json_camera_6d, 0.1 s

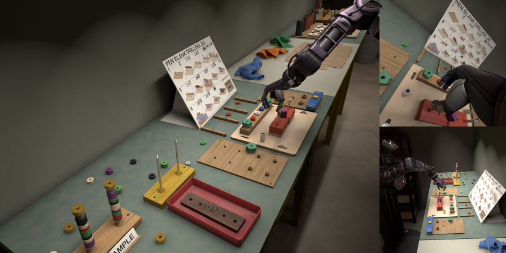R 291 -67 1022, 5 86 50, -67 -34 66, 31, tips 13 17 104, 20 60 105, 5 61 105, -9 34 55, -19 33 48. Base. Camera 588, -5 -86 -51
{"arm": {"position": [0.291, -0.067, 1.022], "rotation": [-0.741, 0.371, -0.560, -0.669, -0.341, 0.660], "gripper": 0.031, "thumb": [0.013, 0.017, 0.104], "index": [0.020, 0.060, 0.105], "middle": [0.005, 0.061, 0.105], "ring": [-0.009, 0.034, 0.055], "little": [-0.019, 0.033, 0.048]}, "base": [0.000, 0.000, 0.000]}

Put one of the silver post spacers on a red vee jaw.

{"arm": {"position": [0.269, -0.035, 1.012], "rotation": [-0.616, 0.424, -0.663, -0.786, -0.279, 0.551], "gripper": 0.031, "thumb": [0.013, 0.017, 0.104], "index": [0.020, 0.060, 0.105], "middle": [0.005, 0.061, 0.105], "ring": [-0.009, 0.034, 0.055], "little": [-0.018, 0.033, 0.048]}, "base": [0.000, 0.000, 0.000]}
